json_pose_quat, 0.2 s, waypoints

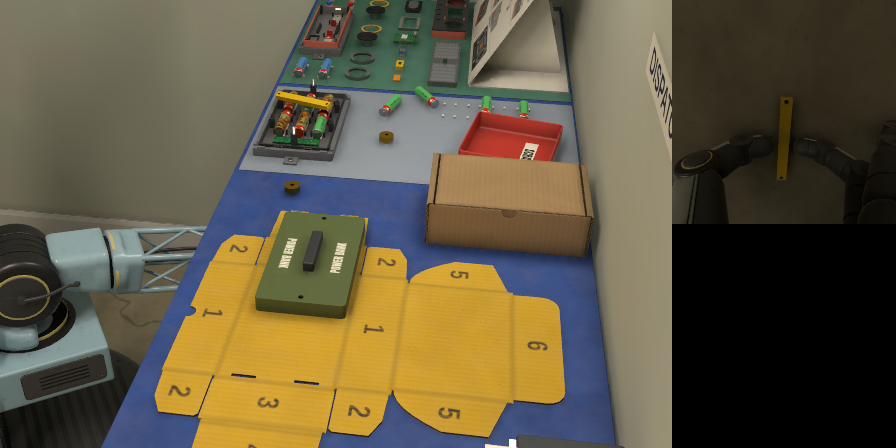R 917 -4 3, 1 0 -100, 93 36 1, 22, tips 0 -24 158, 30 123 158, 0 21 160, -30 125 157. Base. Camera 45 -1348 1610, 34 75 -57, 91 -41 0
{"arm": {"position": [0.917, -0.004, 0.003], "rotation": [0.002, 0.567, 0.824, 0.002], "gripper": 0.022, "thumb": [0.000, -0.024, 0.158], "index": [0.030, 0.123, 0.158], "middle": [0.000, 0.021, 0.160], "ring": [-0.030, 0.125, 0.157]}, "base": [0.000, 0.000, 0.000]}

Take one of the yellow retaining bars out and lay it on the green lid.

{"arm": {"position": [0.917, -0.004, 0.001], "gripper": 0.023, "thumb": [0.000, -0.023, 0.157], "index": [0.030, 0.125, 0.156], "middle": [0.000, 0.022, 0.160]}}
